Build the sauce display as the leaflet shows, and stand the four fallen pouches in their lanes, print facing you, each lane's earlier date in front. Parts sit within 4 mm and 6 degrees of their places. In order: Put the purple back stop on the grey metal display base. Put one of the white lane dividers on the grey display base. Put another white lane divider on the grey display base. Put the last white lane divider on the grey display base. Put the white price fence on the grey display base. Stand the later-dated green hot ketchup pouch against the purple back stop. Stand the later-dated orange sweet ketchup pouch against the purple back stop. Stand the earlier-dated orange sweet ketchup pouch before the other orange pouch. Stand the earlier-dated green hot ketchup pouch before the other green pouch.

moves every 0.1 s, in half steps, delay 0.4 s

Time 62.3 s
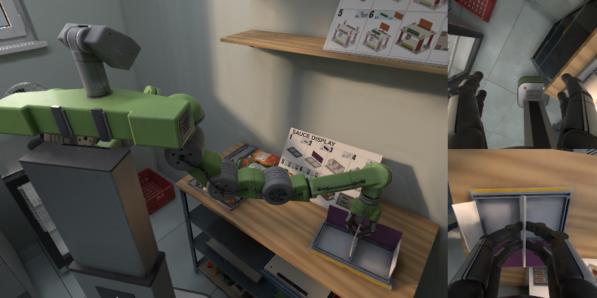C533 R609698421500600500418500558000t519496646i518509646m482509645r482495645e532643424 L403684576500600500597500478126t518574647i518426647m482426647r482574647e382636503

R496504502501500486500
R498510506501500488500
R498514508
R498514506
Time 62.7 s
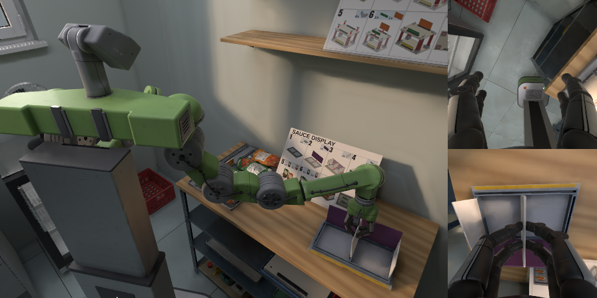C533 R609700422509600500418507557000t519496646i518509646m482509645r482495645e527650424 L403684576500600500597500478126t518574647i518426647m482426647r482574647e382636503

R496512502500500498500i500465477
R496510498
R496510498
R494506500
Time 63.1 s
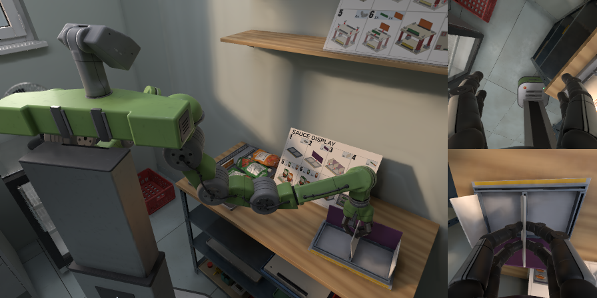C533 R609702423517599500419514557000t519496646i518509646m482509645r482495645e523655425 L403684576500600500597500478126t518574647i518426647m482426647r482574647e382636503

R492504502502500502500
R492504504
R492504502502500502500
R494504494504500506500
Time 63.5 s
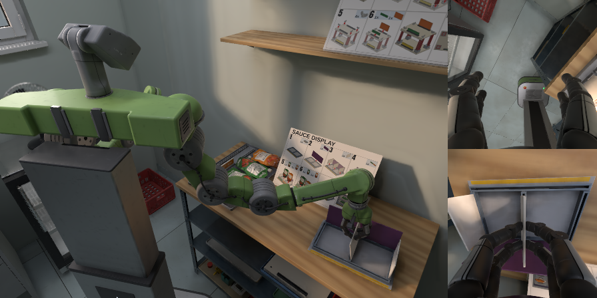C533 R609705424517598500419514557000t519496646i518509646m482509645r482495645e522656425 L403684576500600500597500478126t518574647i518426647m482426647r482574647e382636503

R497506484505500510500
R501502478507500510500
R501504476505500510500
R503508484499502512500
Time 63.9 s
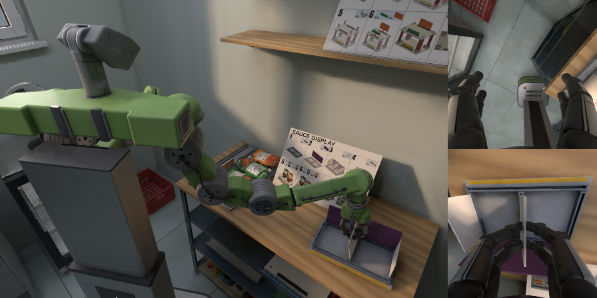C533 R608705425516599501419513557000t519496646i518509646m482509645r482495645e521657425 L402684576500600500598500478126t518574647i518426647m482426647r482574647e382636503

R504510492491502514500
R504514498487500515500t500525484m500469482r500529482
R504514498487500513500
R500510498
